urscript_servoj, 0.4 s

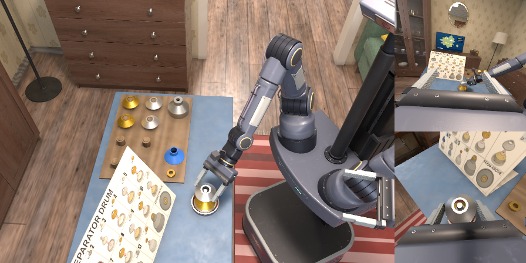R joints -43 34 -25 115 30 -8 148, 534 -28 90, 68 25 -68, 34 -94 0, 75. L joints 19 -34 -20 116 60 77 89, 300 288 412, 77 -64 -7, -63 -77 8, 110. Torso joints 439. Base. Camera 816 534 1213, -25 -57 -78, -91 41 0
servoj([-0.7435, 0.6013, -0.4353, 2.0158, 0.5187, -0.1417, 2.5754]) # right
rq_move(82) # right
servoj([0.3358, -0.5891, -0.3577, 2.0177, 1.0507, 1.3479, 1.5610]) # left
rq_move(0) # left
set_torso([0.439])
set_base([0.000, 0.000, 0.0000])

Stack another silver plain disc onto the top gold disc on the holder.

servoj([-0.5707, 0.6944, -0.2695, 2.0314, 0.3967, -0.2897, 2.6510]) # right
rq_move(108) # right
servoj([0.3358, -0.5889, -0.3566, 2.0156, 1.0510, 1.3481, 1.5634]) # left
set_torso([0.438])
